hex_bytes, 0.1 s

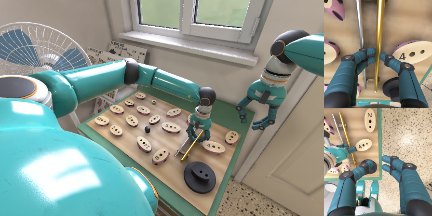R 288 336 343, -1 100 -1, 80 1 -59, 17, tips 0 -18 145, 12 16 147, -12 16 147. L 159 535 437, 1 100 0, 80 -1 -60, 7, tips 0 12 145, 12 -12 146, -12 -12 146. Base. Camera 564, -1 63 78, 100 1 0

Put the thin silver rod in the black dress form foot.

800800800800800800DCC8008008008008008008008008008008027F6800800800FFF800800800800800800800800800800800800
